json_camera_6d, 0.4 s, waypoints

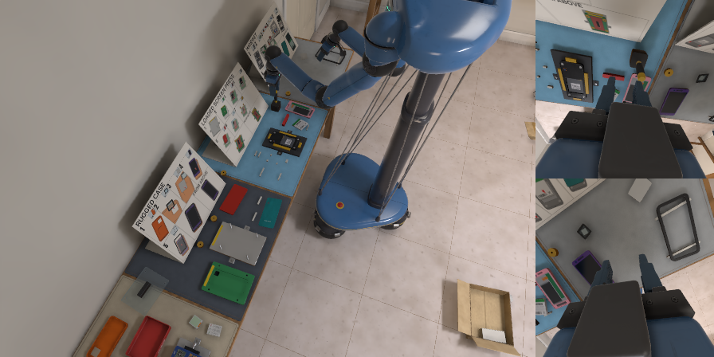R 297 -661 2004, -23 29 93, 65 -67 37, 50. L 34 -435 1848, 4 53 85, 37 -80 48, 34. Base. Camera 1518, -4 -52 -85
{"right": {"position": [0.297, -0.661, 2.004], "rotation": [-0.724, -0.689, 0.030, 0.650, -0.666, 0.367], "gripper": 0.050}, "left": {"position": [0.034, -0.435, 1.848], "rotation": [-0.927, -0.294, 0.232, 0.372, -0.796, 0.478], "gripper": 0.034}, "base": [0.000, 0.000, 0.000]}

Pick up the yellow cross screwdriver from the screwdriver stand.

{"right": {"position": [0.298, -0.661, 2.004], "rotation": [-0.724, -0.689, 0.030, 0.650, -0.666, 0.367], "gripper": 0.050}, "left": {"position": [0.037, -0.467, 1.863], "rotation": [-0.927, -0.298, 0.226, 0.372, -0.799, 0.472], "gripper": 0.034}, "base": [0.000, 0.000, 0.000]}
